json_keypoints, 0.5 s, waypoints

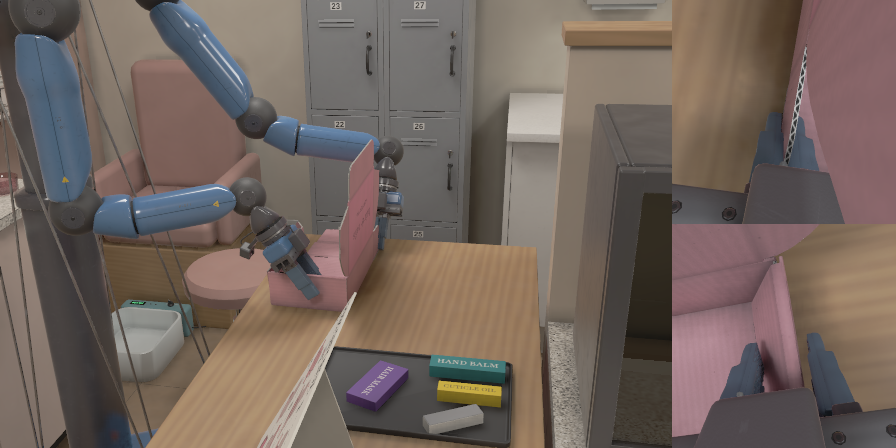R 491 -94 47, 57 -1 -82, -3 -100 -1, 39. L 569 189 20, -3 -53 -85, -100 3 2, 6. Base. Camera 857 -1396 730, -22 90 -38, 97 22 -3
{"right": {"points": [423.0, -92.6, 145.6, 492.2, -64.2, 47.2, 490.4, -123.6, 46.7]}, "left": {"points": [573.1, 252.3, 121.6, 556.1, 189.3, 20.1, 582.5, 188.6, 19.5]}, "base": [0.0, 0.0, 0.000]}

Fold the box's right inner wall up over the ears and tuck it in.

{"right": {"points": [420.8, -106.1, 140.6, 493.2, -92.1, 41.4, 491.4, -150.8, 49.5]}, "left": {"points": [571.7, 257.1, 112.6, 558.0, 193.6, 11.3, 578.1, 193.0, 10.9]}}
